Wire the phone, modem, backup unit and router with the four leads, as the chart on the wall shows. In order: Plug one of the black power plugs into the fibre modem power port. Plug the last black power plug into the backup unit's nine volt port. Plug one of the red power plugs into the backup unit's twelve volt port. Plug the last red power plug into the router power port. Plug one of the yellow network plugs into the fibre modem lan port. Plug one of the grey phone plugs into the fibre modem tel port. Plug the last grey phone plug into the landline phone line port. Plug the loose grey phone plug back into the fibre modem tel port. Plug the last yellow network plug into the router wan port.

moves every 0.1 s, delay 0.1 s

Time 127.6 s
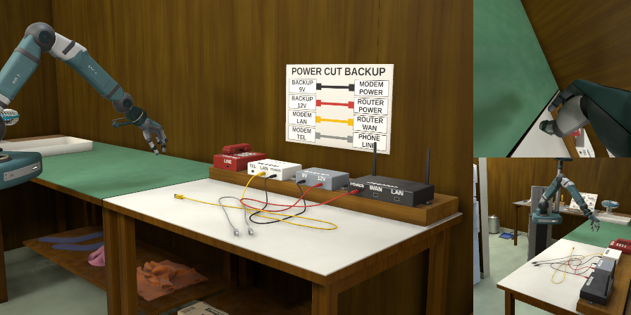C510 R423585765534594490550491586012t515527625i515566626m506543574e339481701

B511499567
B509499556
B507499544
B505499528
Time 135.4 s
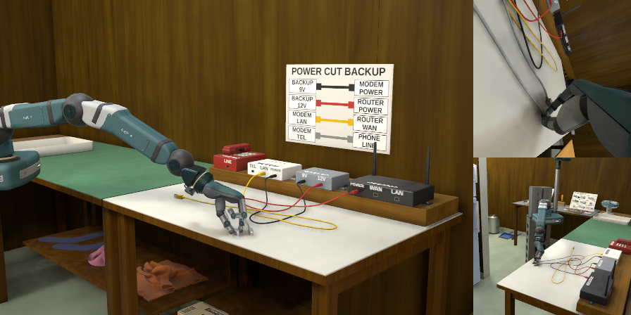C510 R499613596522585451597483514000t515535624i516558626m507543570e384535644

R498502502485491497500
R498503502485492496500
R498503502485492495500
R499502501486493496500
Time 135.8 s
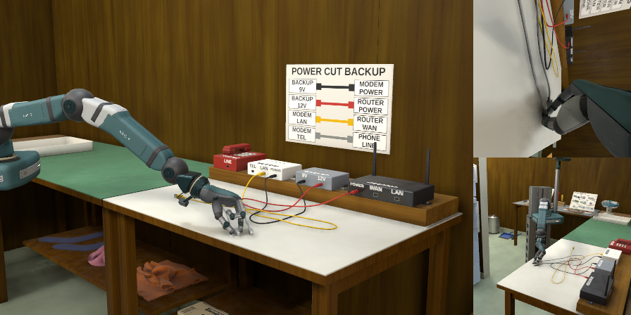C510 R498613597533571438594482530000t514535624i516558626m507543570e384533645

R499501500491496497500
hold
R500500500
hold
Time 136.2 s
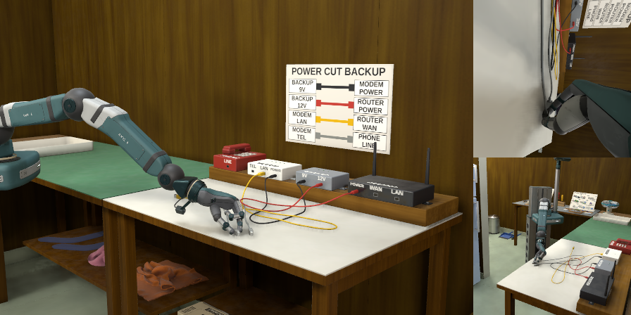C510 R498613597537565433592482534000t515535624i516558626m507543570e384532645

hold
hold
Rt501505499i501493497m500500498
Rt501506499i501492497m500500497
R500498500m500500497
